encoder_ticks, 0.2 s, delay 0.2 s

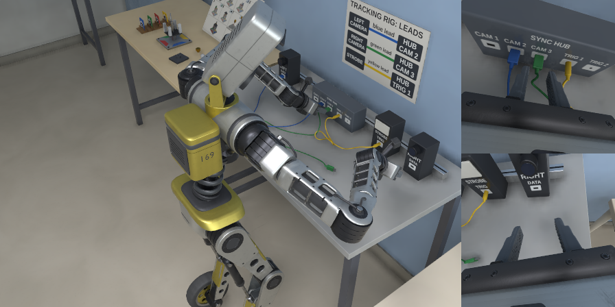R joints 35 76 -49 122 -137 46 43, 488 -297 128, 72 16 -67, 21 -98 0, 54. L joints 90 37 -123 99 -161 51 105, 588 181 64, 79 0 -62, 1 -100 0, 30. Torso joints 428. Base. Camera -531 -1094 1226, 37 68 -64, 86 -51 -6
2445,2908,1496,3431,486,2572,2538,54,3071,2467,648,3169,221,2629,3239,30,428,0,0,2048

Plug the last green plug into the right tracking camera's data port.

2444,2907,1493,3429,482,2570,2540,54,3184,2466,629,3306,363,2637,3094,39,430,0,0,2048
